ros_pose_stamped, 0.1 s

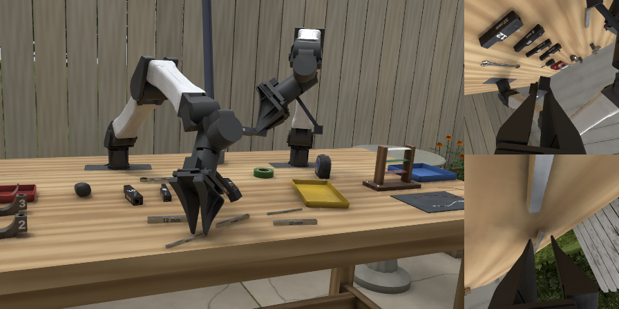R 627 -157 18, 58 -31 -75, 63 76 18, 26. L 391 39 177, -6 -78 -62, 71 -47 52, 12. Camera 1465 -336 360, -94 27 -21, 26 96 5
right_pose: {position: {x: 0.6272, y: -0.1573, z: 0.0176}, orientation: {x: 0.346, y: 0.869, z: -0.037, w: 0.351}}
right_gripper: {position: 0.0257}
left_pose: {position: {x: 0.3912, y: 0.0386, z: 0.1772}, orientation: {x: 0.834, y: 0.336, z: -0.194, w: 0.392}}
left_gripper: {position: 0.0117}

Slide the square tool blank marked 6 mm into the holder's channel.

right_pose: {position: {x: 0.6265, y: -0.1569, z: 0.0157}, orientation: {x: 0.344, y: 0.868, z: -0.046, w: 0.356}}
left_pose: {position: {x: 0.3913, y: 0.0386, z: 0.1774}, orientation: {x: 0.834, y: 0.336, z: -0.194, w: 0.392}}
left_gripper: {position: 0.0017}
